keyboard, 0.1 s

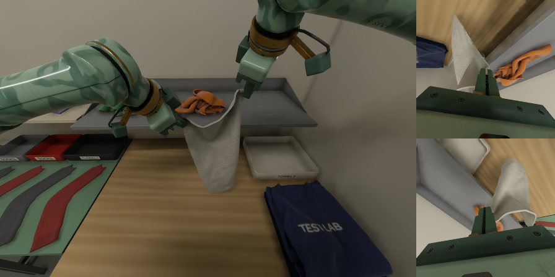R 101 133 340, 1 87 50, -51 43 -74, 3. L -74 216 329, 35 76 55, -44 -38 81, 3. Base. Head 0 40. Camera 639, 0 64 76, 100 0 0

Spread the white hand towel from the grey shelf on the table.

R> d1 f1 q3 l2 x1 L> a4 r8 e1 j4 x3
